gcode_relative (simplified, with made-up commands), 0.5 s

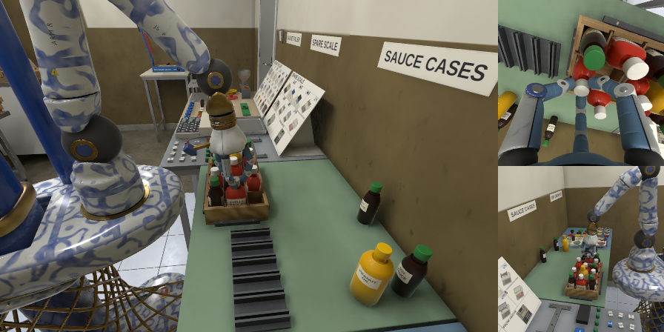R 351 -109 124, 12 -9 -99, 55 83 -1, 23, tips 0 -19 146, 18 10 146, -17 9 146. Base. Camera 180 -561 465, 36 77 -53, 91 -42 0

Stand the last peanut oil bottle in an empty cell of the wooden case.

G91 G1 X20.8 Y-45.1 Z43.4 A0.6 B0.6 C0.0 S37.9
M100 (thumb) 0.0 -5.6 0.0
M100 (index) 4.9 2.4 0.0
M100 (middle) -5.5 3.4 -0.1
